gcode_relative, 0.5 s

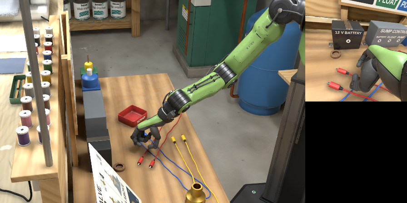R 549 -422 33, 33 15 -93, 31 -95 -5, 12, tips 17 28 107, 18 67 108, 6 43 75, -10 40 66. Base. Camera 1429 273 949, -67 -51 -53, -61 79 2

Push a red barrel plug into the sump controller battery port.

G91 G1 X28.6 Y9.6 Z-29.2 A2.3 B-0.5 C0.9 S12.5
